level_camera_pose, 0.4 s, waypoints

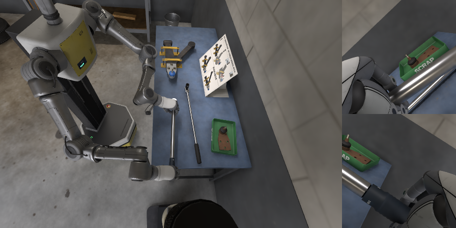R 65 902 162, 25 96 10, 97 -24 -5, 0, tips 18 44 132, 25 61 134, 6 55 134, -11 59 130. L 76 875 508, 29 96 7, -96 28 6, 0, tips 19 -50 132, 24 -58 134, 6 -48 131, -11 -50 129. Base. Camera 1025, 6 87 50, 100 -7 0
R516726291525596510597476495000t500500500i500500500m500500500r500500500 L519719377529596507404528506000t500500500i500500500m500500500r500500500 B500500500

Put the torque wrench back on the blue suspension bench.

R517739290550586508587451492000t491523489i498484493m499498499r500496498 L518732377519598508402518505000t496479490i497522488m500501500r500501500
